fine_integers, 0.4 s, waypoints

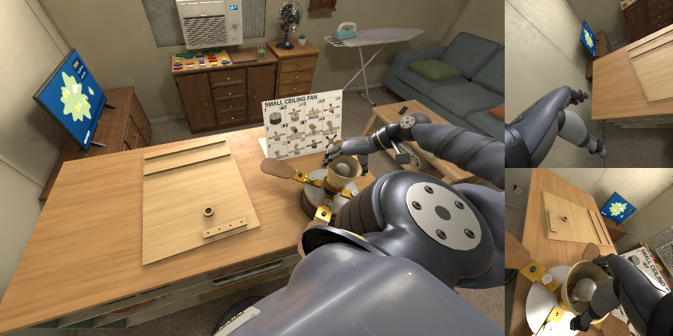R 234 -557 248, 0 0 -100, 87 49 0, 96, tips 15 -17 120, 21 109 122, 4 101 125, -12 100 122, -28 100 105. L 379 332 483, 0 0 -100, -100 0 0, 96, tips 15 12 123, 21 -106 124, 4 -106 125, -13 -107 122, -28 -104 102. Base. Head -40 50. Camera 109 -49 760, 49 -41 -77, -64 -77 0
23432,-55661,24818,-15909,-27062,-3,9600,1498,-1685,11996,2094,10855,12187,428,10120,12524,-1240,9957,12181,-2834,10016,10463,37928,33173,48344,22213,-22211,-13,9600,1503,1198,12309,2110,-10567,12423,402,-10620,12530,-1255,-10691,12154,-2815,-10437,10222,0,0,0,-6954,8805

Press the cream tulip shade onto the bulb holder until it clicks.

23692,-55805,24802,-15910,-27055,11,9197,1288,-1046,12125,2045,10160,12440,520,9290,12562,-1246,9658,12244,-2829,10014,10492,37883,33167,48373,22214,-22214,-4,9600,1502,1197,12309,2111,-10565,12424,402,-10618,12530,-1256,-10691,12154,-2815,-10436,10223,-5,-4,-2,-6943,8799
